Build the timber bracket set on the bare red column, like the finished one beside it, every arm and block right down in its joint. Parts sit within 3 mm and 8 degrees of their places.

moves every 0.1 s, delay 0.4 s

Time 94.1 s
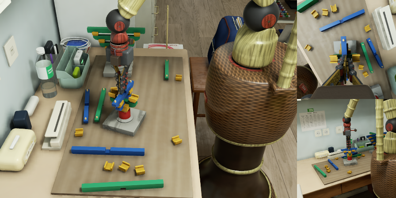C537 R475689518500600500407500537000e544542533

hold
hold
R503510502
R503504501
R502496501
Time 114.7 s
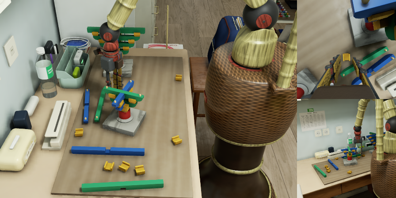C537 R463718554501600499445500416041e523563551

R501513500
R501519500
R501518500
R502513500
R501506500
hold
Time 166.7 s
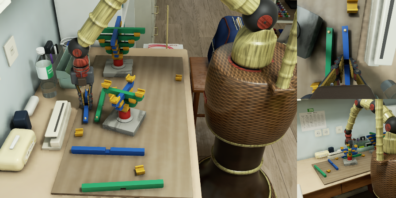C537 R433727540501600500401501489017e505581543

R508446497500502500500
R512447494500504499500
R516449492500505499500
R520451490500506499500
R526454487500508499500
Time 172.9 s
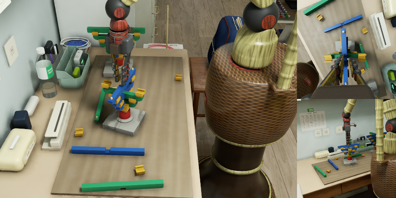C537 R475677518500600500406500535014e548534534

Re491500499
R501502502
R501506502500501499500
R502507502
R502505502
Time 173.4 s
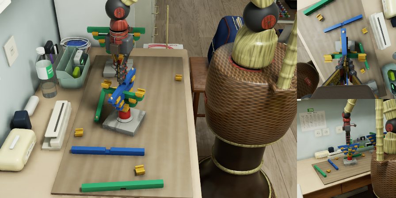C537 R475677518500600500406500535000e548534534

R502507502
R502510501
R503512501
R504515501
R504517501
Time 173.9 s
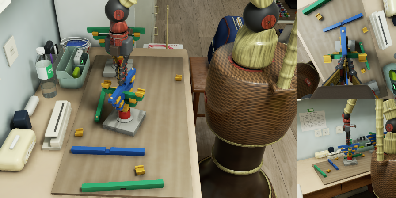C537 R475679518501600501407500536000e546535533

R505518502
hold
hold
R504511501
R503505501
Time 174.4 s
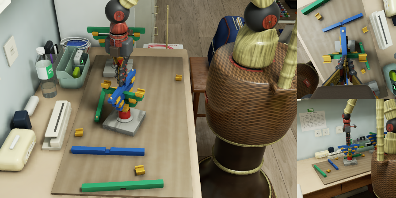C537 R475680518500600500407500536000e545536533

R502496501
R502489501
R502486501
R503488502
hold
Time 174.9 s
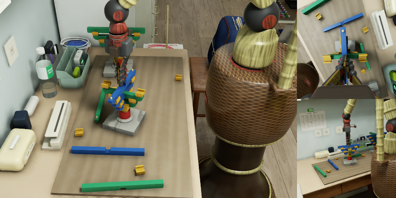C537 R475680518501600500407501536000e545536533

R501497501
hold
hold
R494490508500497500529
R485482517500494500500
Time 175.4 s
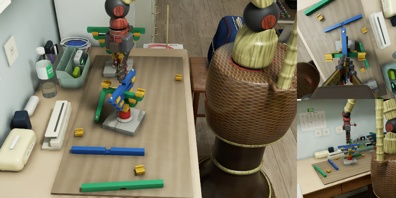C537 R475676518501600500407500536000e548533534

R474484527499491500500
R468494533499488500500
R465507534500487500500
R466517532501488501500
R471527528501490501500
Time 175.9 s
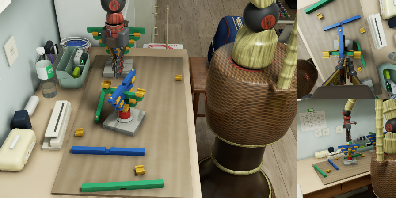C537 R472673521501600500405500532000e548533536

R477534524500491501500
R484542517500493501500
R489547512500496501500
R495550506501498501500
R498550503
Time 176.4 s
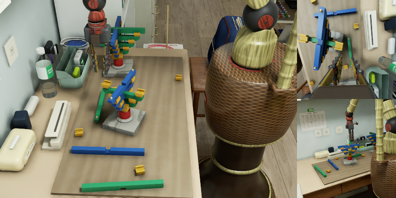C537 R454678537501600499401501512029e535542542

R500545500
R502538500500500501500
R502527500
R502519500
R501511500
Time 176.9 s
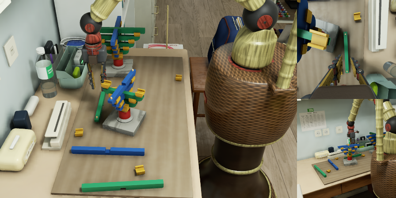C537 R448706543502600500400502504029e520557545

R502505500
R501501501
hold
hold
hold
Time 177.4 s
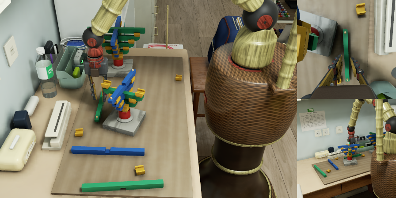C537 R448717542501600500400501504029e514566544

R501505500
R501512500
R501515500
R500511501
R501507501
R502503501
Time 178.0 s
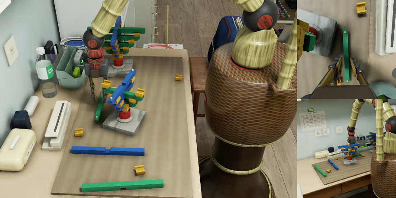C537 R448720542501600500400501504029e514567544

hold
hold
hold
hold
R501499501500500500471
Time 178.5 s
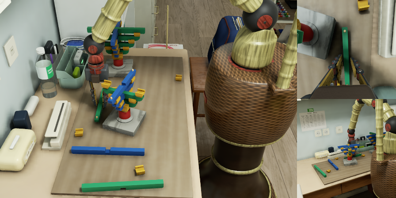C537 R448725542501600500400501504029e511571544

hold
hold
hold
hold
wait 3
R501494500
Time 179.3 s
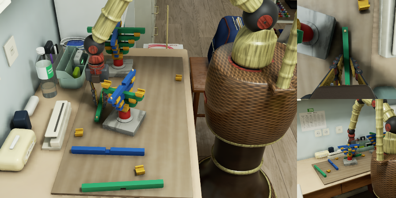C537 R448725542501600500400501504020e511572544

R501487500
R500476501
R501465501
R501456501
R501449501
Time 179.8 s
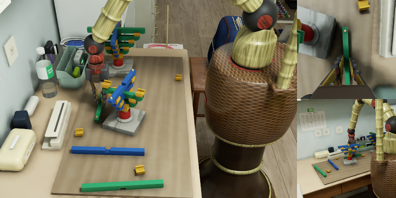C537 R448725542501600500400501504017e512571544

R501446501
R500445501
R501445501
R501445500500499500500
R505448498500495499500
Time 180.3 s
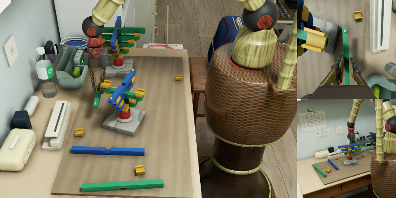C537 R448707542500600500400500504017e519559544

R509454493500490499500
R512463490500485500500
R515473488500483500500
R515480488500482499500
R515486488500482499500
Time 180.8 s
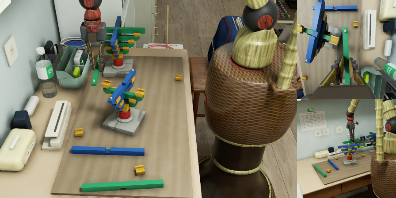C537 R449676542500600500400500499017e532544544

R514489488499482500500
R515491488499482500500
R515492488500482500500
R516494489500482499500
R515495488500482499500
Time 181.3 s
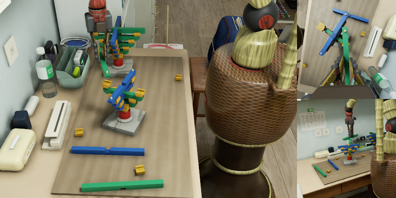C537 R456665536501600500404501471017e542536542

R515496488499483500500
R515497489499483500500
R515498489500482500500
R515500488500482500500
R515501488500482500500
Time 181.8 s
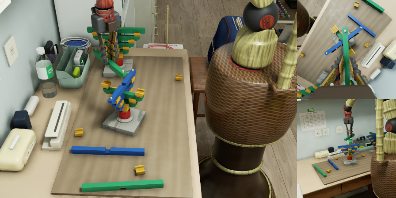C537 R464662528501600500421501439017e548532539

R515502489499483499500
R513503490499484499500
R512505491500486500500
R511508493500488500500
R508511495500492500500
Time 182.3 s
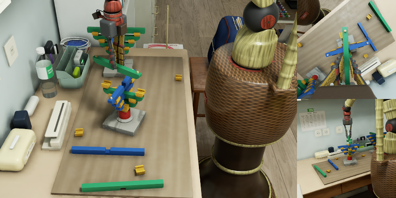C537 R472663522501600500445501416017e553530537

R503514498
R501514501499499500500
R501511501
R501506502
R502503501
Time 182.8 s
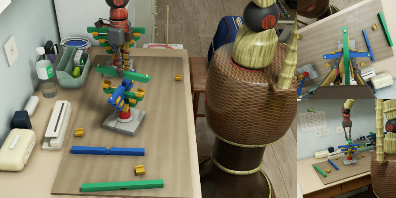C537 R476668517502600500464501407017e554530535

R501501501
hold
hold
hold
R501501501501500500500
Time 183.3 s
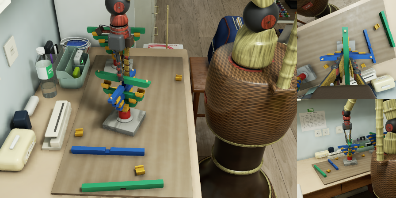C537 R476673517502600499464500407017e551532534

R501505502
R501507501
R501508501
R502507501
R503509501
R503513501
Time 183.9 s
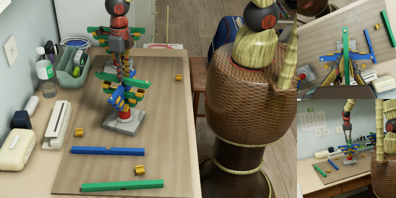C537 R476675517502600500464501407017e550533534

R502514501500500500500
R502509502
R502503502
R502501502
hold
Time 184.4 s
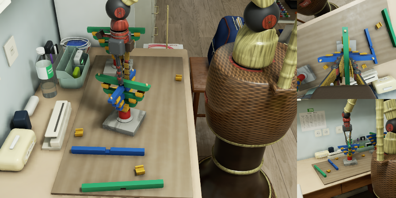C537 R476678517501600501464501407017e548535533

hold
R503501501500500500510
hold
hold
hold
hold
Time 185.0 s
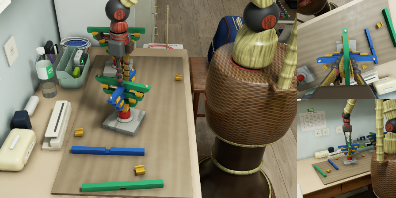C537 R476679517501600501464501407017e548535533

hold
R501495501
R500488501
R499486501499500501500
R500489501
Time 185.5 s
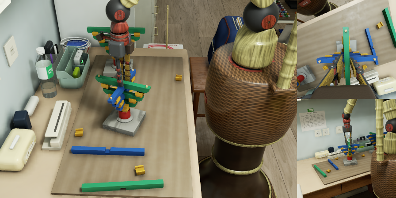C537 R476679517502600501464501407027e548535533

hold
R501497501
Re491499497
hold
hold
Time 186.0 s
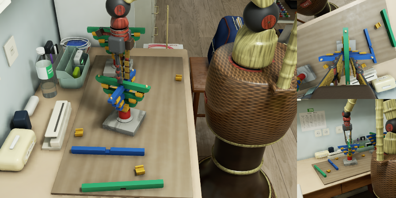C537 R476675517501600500464500407027e550533534

hold
hold
R502499501500500500472
hold
hold
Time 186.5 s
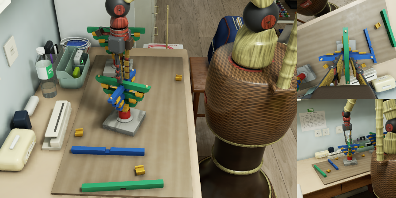C537 R476675517501600500464500407027e550533534

hold
hold
hold
hold
hold
hold
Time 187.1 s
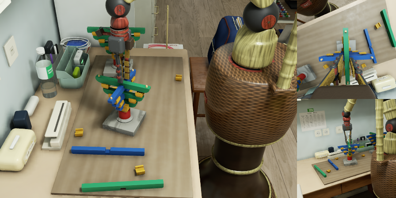C537 R476675517501600500464501407020e550533534

R501501501
R502505501500499500500
R502507501
R502507501
R502507501
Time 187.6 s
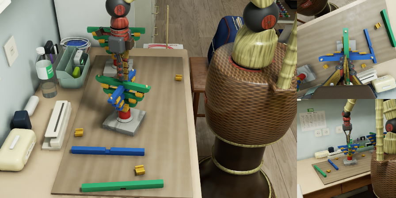C537 R476675517501600500464501407000e550533534

R502510501
R502513502
R502513502
R503513501
R504515501
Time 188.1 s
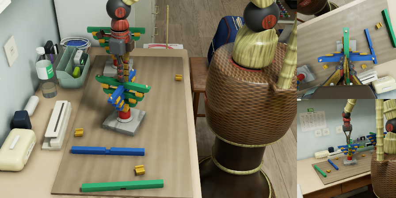C537 R476677517501600500465501406000e548534533

R504518501
R505520501
R505521501
hold
hold
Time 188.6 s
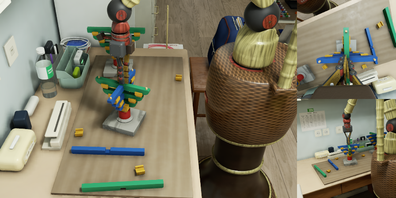C537 R476679518500600501465500406000e547535533

R505522502
R505524502
R505525501
R505525501
hold
hold
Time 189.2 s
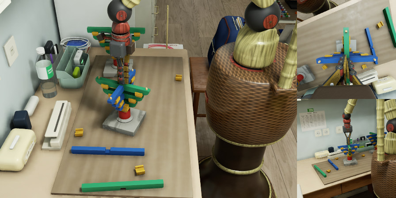C537 R476680518500600500465500406000e546535533

R504516501
R502507501
R501498501
R501489501
R502486501
R504487501
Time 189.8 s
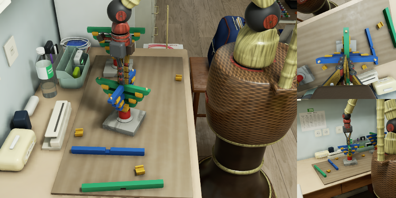C537 R476680518500600500465500406000e546535533

hold
hold
hold
hold
hold
